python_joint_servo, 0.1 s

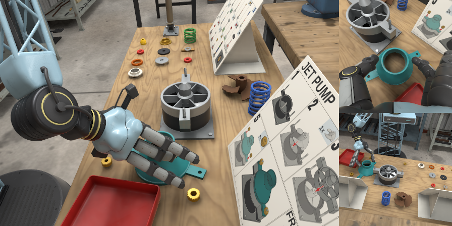R joints 6 49 -35 109 -81 -63 132, 749 -243 87, 61 37 -70, 51 -86 -1, 90, tips 0 -58 176, 30 123 159, 0 56 178, -30 125 157. Torso joints 472. Base. Camera 775 -712 536, 2 78 -62, 99 -10 -9
arm.servo_j([0.113, 0.859, -0.618, 1.910, -1.419, -1.093, 2.297])
arm.gripper.move(0.090)
arm.move_thumb(0.000, -0.058, 0.176)
arm.move_index(0.030, 0.123, 0.159)
arm.move_middle(0.000, 0.056, 0.178)
arm.move_ring(-0.030, 0.125, 0.157)
torso.move(0.472)
base.move(0.000, 0.000, 0.000)

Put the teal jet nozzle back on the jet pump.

arm.servo_j([0.114, 0.878, -0.614, 1.910, -1.397, -1.095, 2.278])
arm.move_thumb(0.000, -0.057, 0.176)
arm.move_index(0.030, 0.125, 0.156)
